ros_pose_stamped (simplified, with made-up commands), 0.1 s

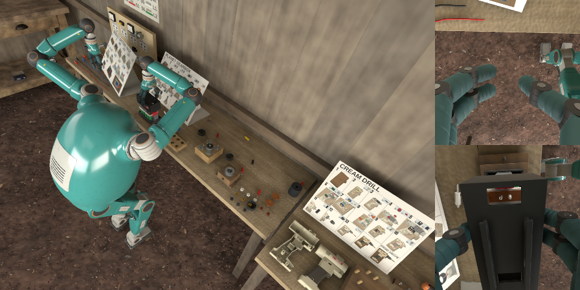R 352 107 160, -1 2 -100, -100 1 1, 63, tips 0 -41 144, 12 39 146, -12 39 146. L 257 466 237, 0 0 -100, -4 -100 0, 23, tips 0 20 146, 12 -19 147, -12 -20 147. Base. Camera -307 -892 1075, 56 40 -73, 68 -73 11
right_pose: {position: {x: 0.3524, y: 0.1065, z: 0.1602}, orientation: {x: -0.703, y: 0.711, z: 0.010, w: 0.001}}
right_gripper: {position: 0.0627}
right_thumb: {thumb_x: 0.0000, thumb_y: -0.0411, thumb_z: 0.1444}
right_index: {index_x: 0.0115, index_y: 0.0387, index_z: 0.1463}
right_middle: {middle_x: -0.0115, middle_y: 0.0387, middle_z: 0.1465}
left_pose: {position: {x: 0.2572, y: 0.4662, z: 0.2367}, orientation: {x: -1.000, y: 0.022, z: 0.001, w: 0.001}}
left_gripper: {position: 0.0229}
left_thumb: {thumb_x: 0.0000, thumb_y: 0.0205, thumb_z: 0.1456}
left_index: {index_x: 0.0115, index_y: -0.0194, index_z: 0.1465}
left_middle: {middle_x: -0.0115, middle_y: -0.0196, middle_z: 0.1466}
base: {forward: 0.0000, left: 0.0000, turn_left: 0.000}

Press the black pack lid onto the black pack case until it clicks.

right_pose: {position: {x: 0.3524, y: 0.1065, z: 0.1552}, orientation: {x: -0.703, y: 0.711, z: 0.011, w: 0.001}}
right_gripper: {position: 0.0476}
right_thumb: {thumb_x: 0.0000, thumb_y: -0.0138, thumb_z: 0.1386}
right_index: {index_x: 0.0115, index_y: 0.0155, index_z: 0.1416}
right_middle: {middle_x: -0.0115, middle_y: 0.0155, middle_z: 0.1417}
left_gripper: {position: 0.0230}
left_thumb: {thumb_x: 0.0000, thumb_y: 0.0198, thumb_z: 0.1459}
left_index: {index_x: 0.0115, index_y: -0.0197, index_z: 0.1467}
left_middle: {middle_x: -0.0115, middle_y: -0.0201, middle_z: 0.1470}
base: {forward: 0.0000, left: -0.0002, turn_left: 0.000}
